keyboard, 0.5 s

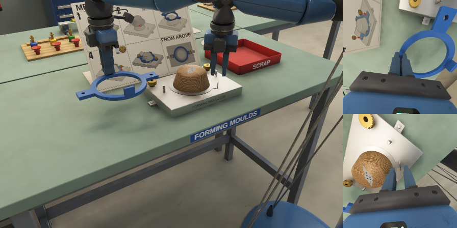R 140 391 838, 0 100 0, 97 0 -24, 24. L -193 357 795, 0 100 1, 51 1 -86, 7. Base. Camera 478, -1 55 84, 100 2 0

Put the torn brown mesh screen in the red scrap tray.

R> a1 f25 L> x7
